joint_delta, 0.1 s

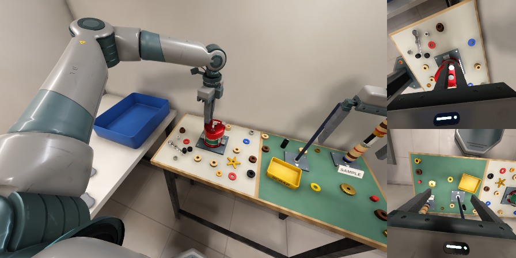R joints 101 44 -82 103 -79 103 -119, 586 -247 993, 0 0 -100, 0 100 0, 128. L joints 111 36 -112 98 105 -79 140, 628 206 903, 0 0 -100, 99 -12 0, 18. Torso joints 587. Base. Camera 131 36 1319, 66 33 -68, 44 -90 0

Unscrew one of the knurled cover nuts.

L488504518500491488335515 B500500500
